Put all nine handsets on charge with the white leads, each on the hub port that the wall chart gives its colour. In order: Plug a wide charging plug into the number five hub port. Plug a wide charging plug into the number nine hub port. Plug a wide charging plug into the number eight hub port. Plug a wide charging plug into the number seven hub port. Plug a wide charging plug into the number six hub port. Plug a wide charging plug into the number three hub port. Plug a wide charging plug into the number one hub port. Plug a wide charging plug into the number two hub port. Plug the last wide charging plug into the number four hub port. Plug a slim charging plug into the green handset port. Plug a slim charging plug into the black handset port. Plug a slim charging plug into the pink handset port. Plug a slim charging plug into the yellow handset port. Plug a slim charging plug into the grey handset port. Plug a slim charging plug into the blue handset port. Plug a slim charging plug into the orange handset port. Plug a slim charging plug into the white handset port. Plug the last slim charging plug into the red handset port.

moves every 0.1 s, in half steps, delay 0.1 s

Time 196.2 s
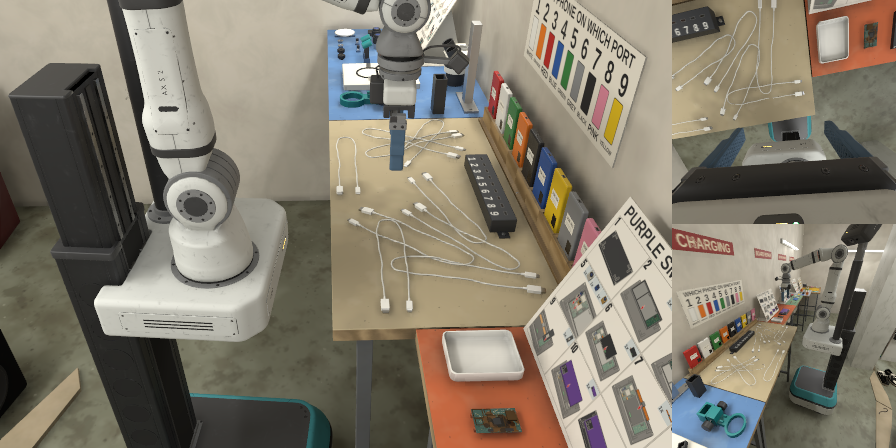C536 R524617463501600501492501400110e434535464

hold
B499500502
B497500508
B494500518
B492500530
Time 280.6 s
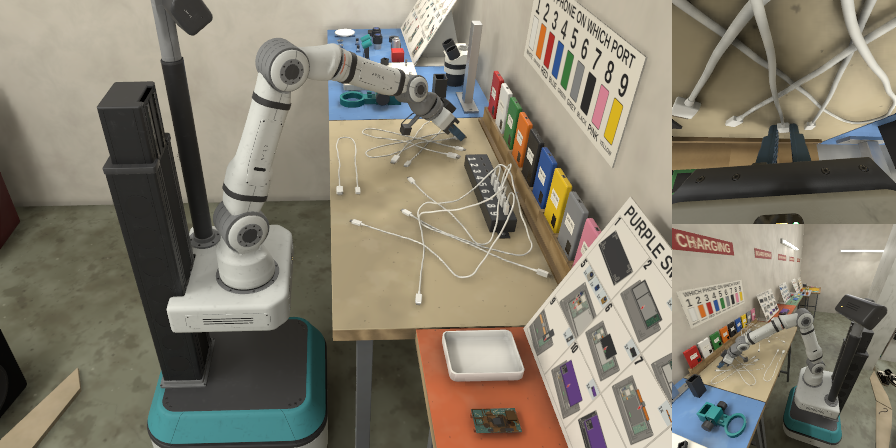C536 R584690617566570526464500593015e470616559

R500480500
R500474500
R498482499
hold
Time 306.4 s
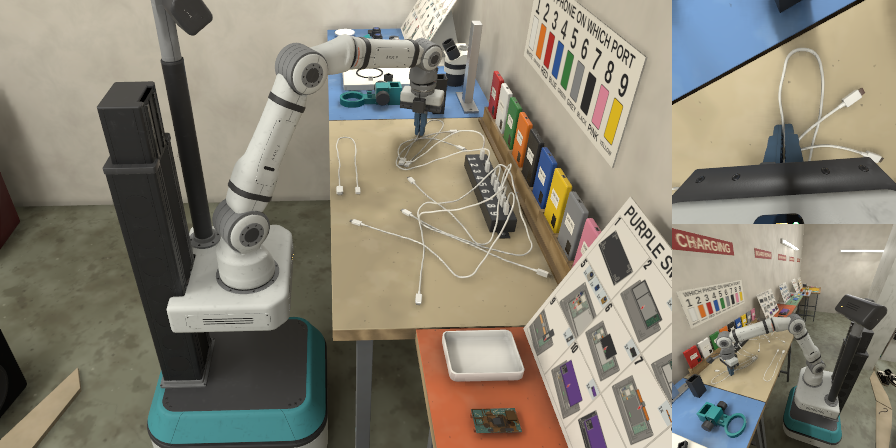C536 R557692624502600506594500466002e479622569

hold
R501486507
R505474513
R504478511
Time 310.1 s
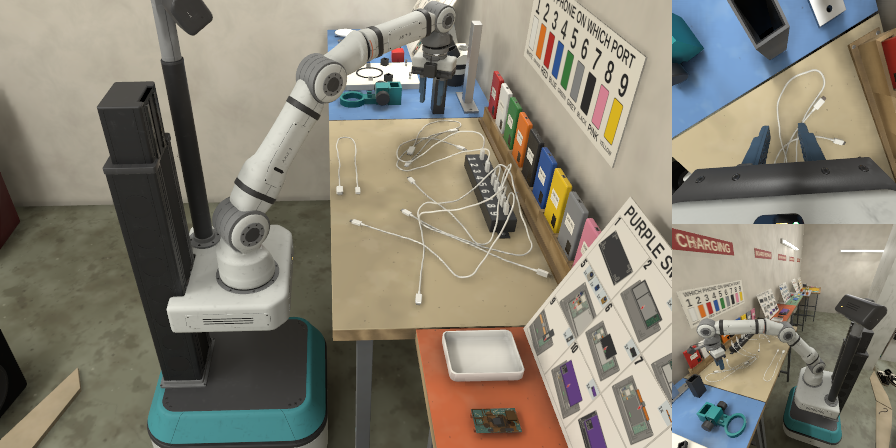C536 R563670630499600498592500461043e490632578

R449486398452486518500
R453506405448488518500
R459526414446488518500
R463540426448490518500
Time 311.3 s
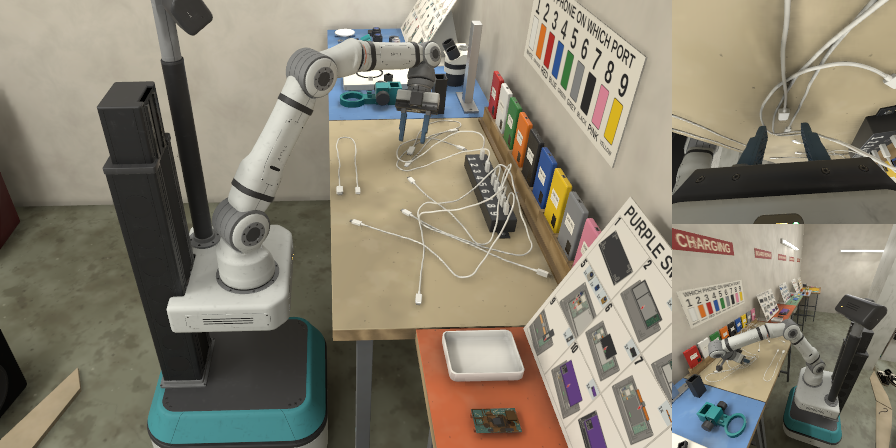C536 R548685598484578439597500475046e484628577

R500500500501500498475
R500504500503504497500
R498510499508510497500
R499514497510514498500
R499512497510514498500
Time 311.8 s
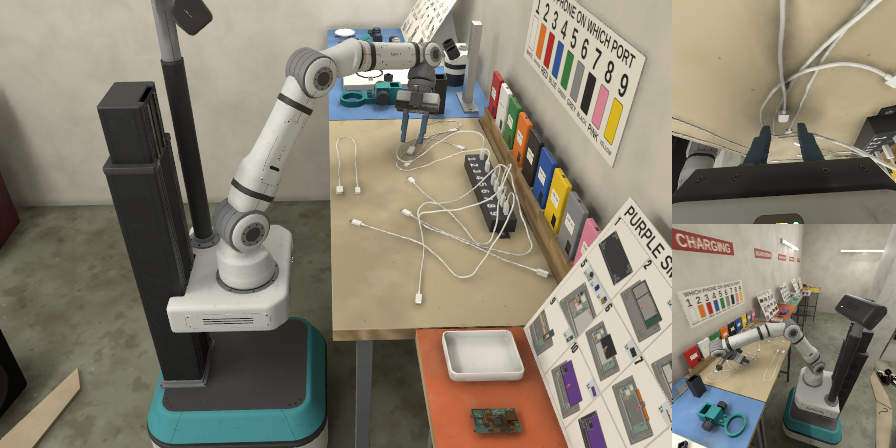C536 R548686598483580442596500471032e484628576

R500512500509514495500
R498510499506510496500
R498510499
R500512500
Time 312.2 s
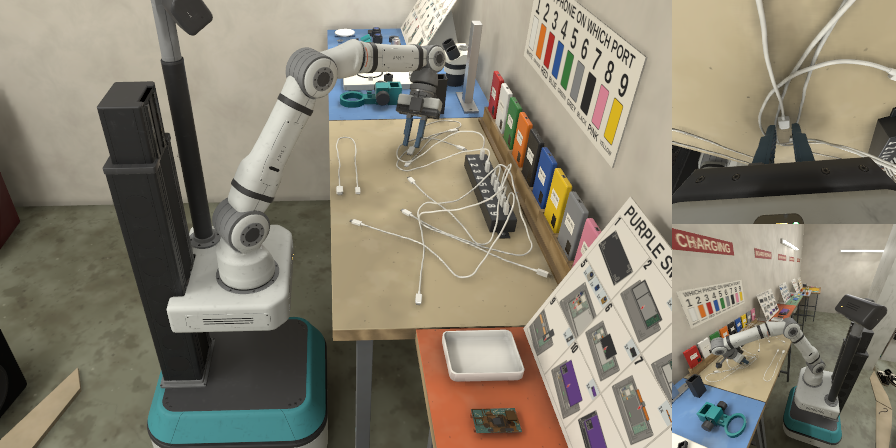C536 R547688597480583449593499462021e485627574

R500512500
R500512500
R500512500
R500498500
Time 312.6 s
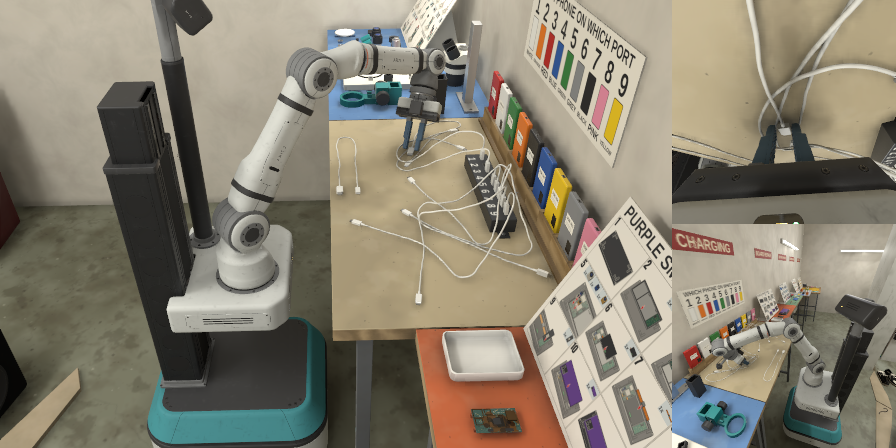C536 R548690597480584449593499462021e485627574

hold
hold
hold
hold
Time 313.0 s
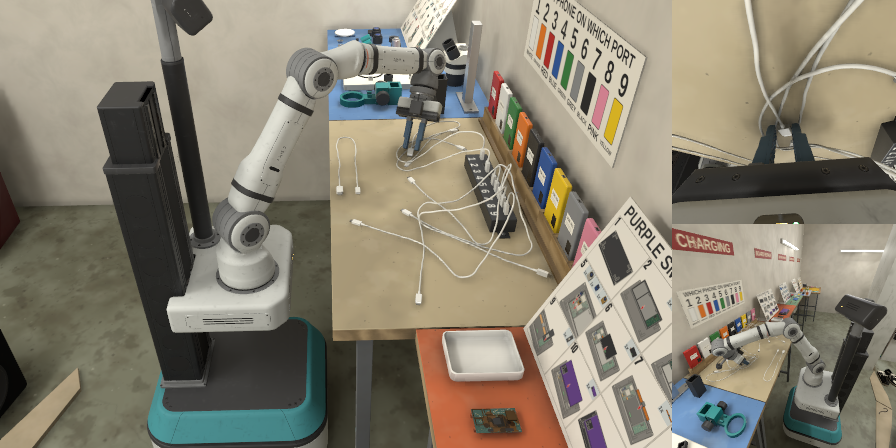C536 R548690597480584449593499462021e485627574

hold
R500500500500500500479
hold
hold
hold
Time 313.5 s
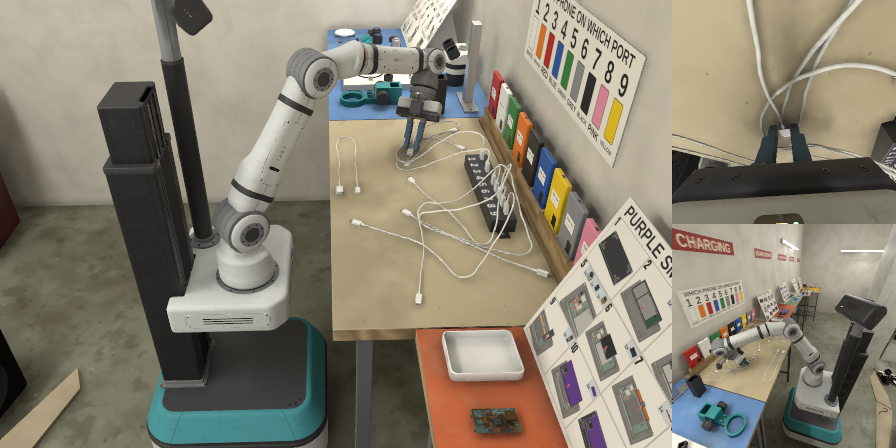C536 R548690597480584449593499462016e485627574

R500494500
R500480500
R498474499
hold
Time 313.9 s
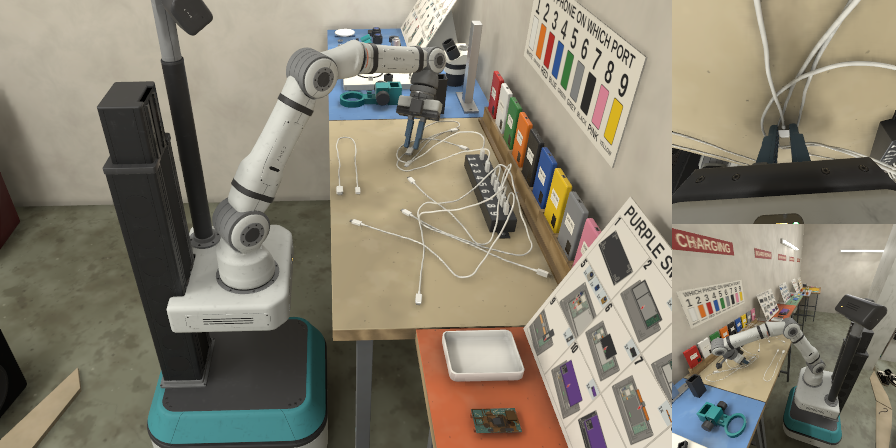C536 R548688597480584449593500462015e485627574

R500496500
hold
hold
hold
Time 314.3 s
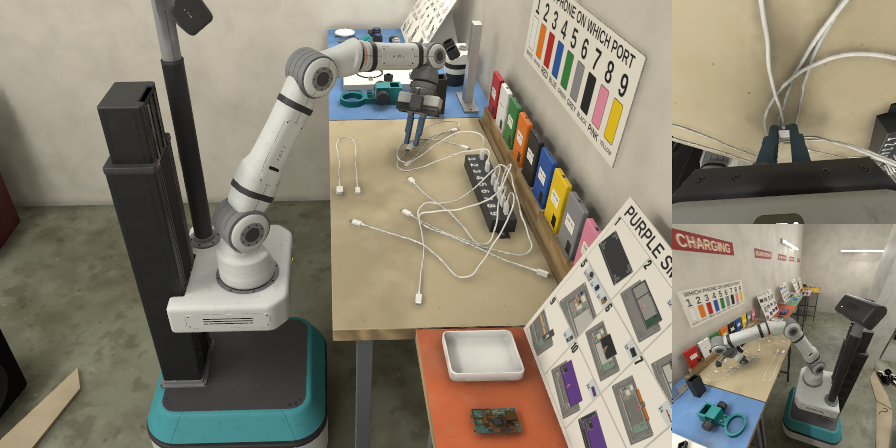C536 R548686597480584449593499462015e484627574

hold
hold
hold
hold
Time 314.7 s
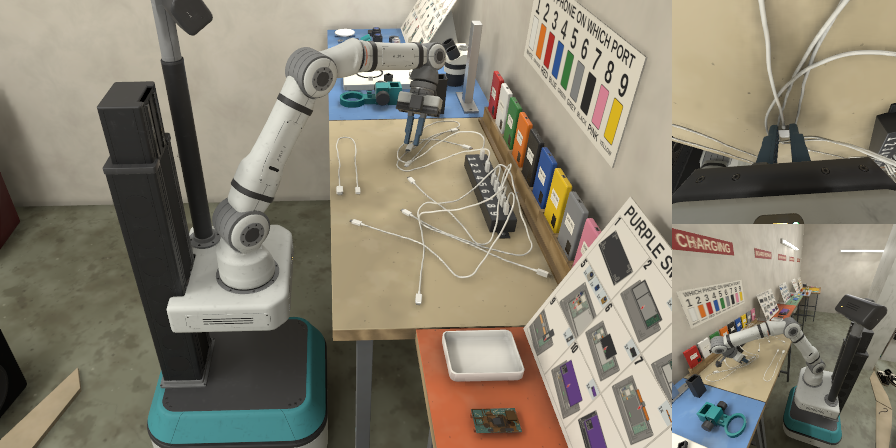C536 R547686597480584449593499462015e484627574

hold
hold
hold
hold
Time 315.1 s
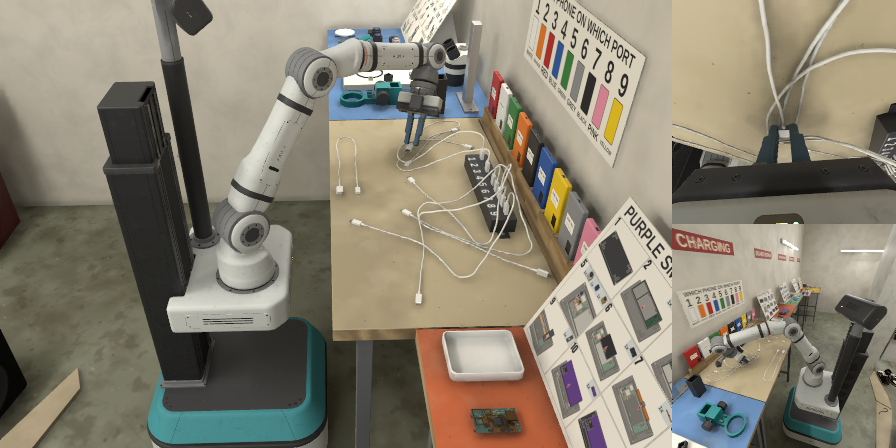C536 R547686597480584449593499462015e484627574

hold
hold
hold
hold
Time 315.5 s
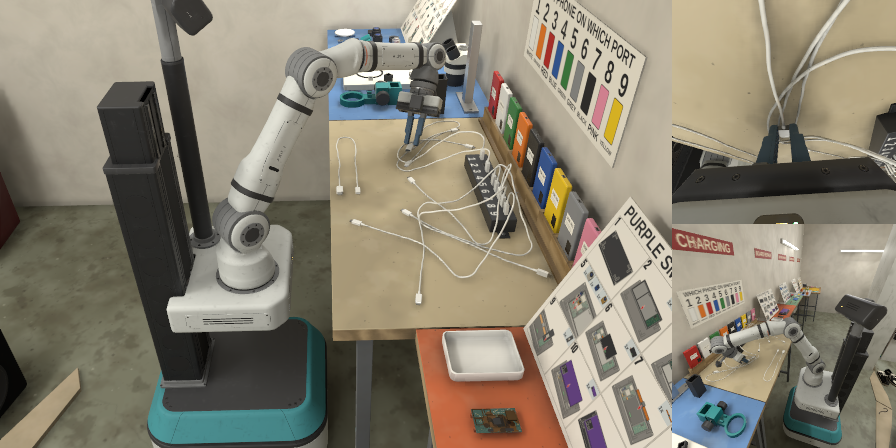C536 R547686597480584449593499462015e484627574

hold
hold
hold
hold
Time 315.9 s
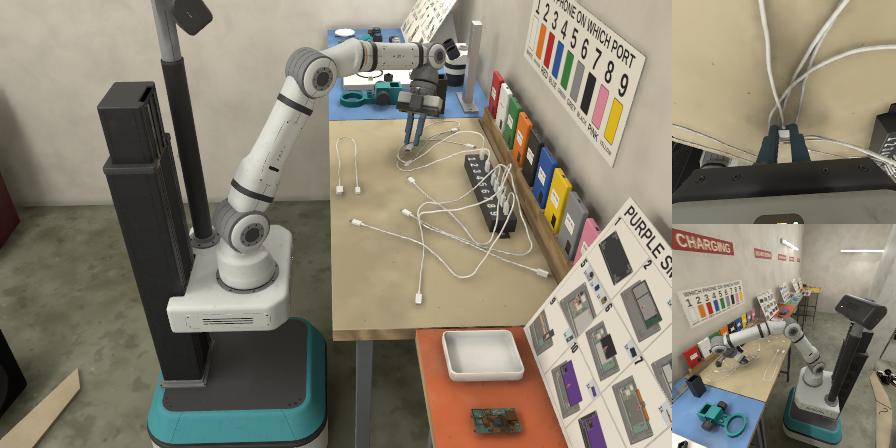C536 R547686597480584449593499462015e484627574

hold
hold
R494484499
R483470495499496502500
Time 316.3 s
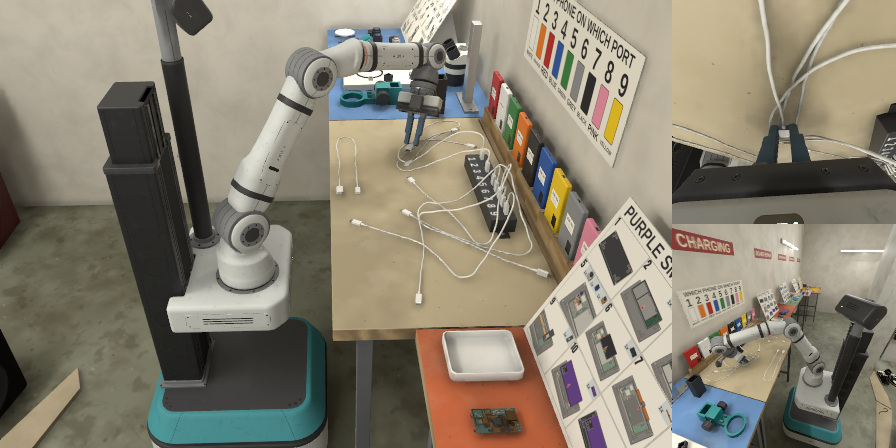C536 R547686597480584449593499462015e484627574

R459464479494488504500
R439470464487482505500
R423492452487478505500
R420518449489476504500
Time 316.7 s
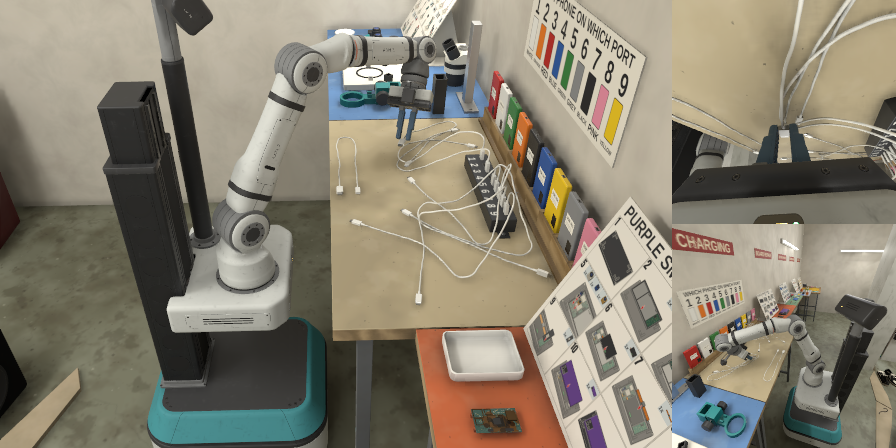C536 R540680593482581444595500469015e477622570

R432534457492482503500
R449540466495490502500
R471538481
R486528492
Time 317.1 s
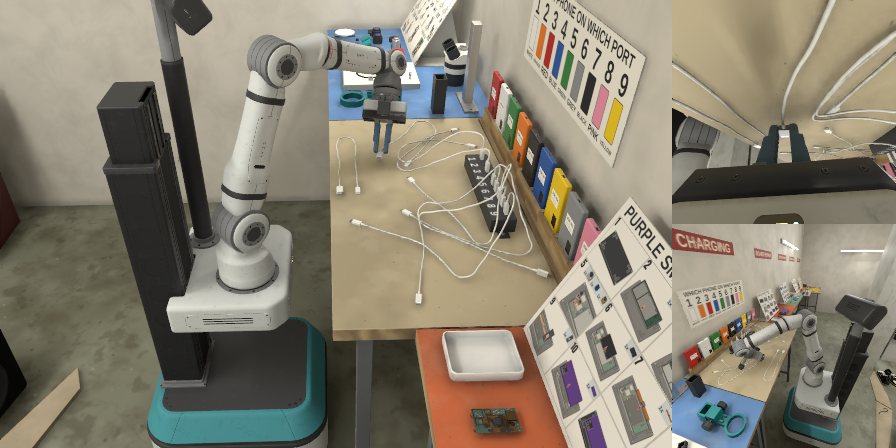C536 R525686584489577437598500482015e464616563

R496516498
hold
hold
hold
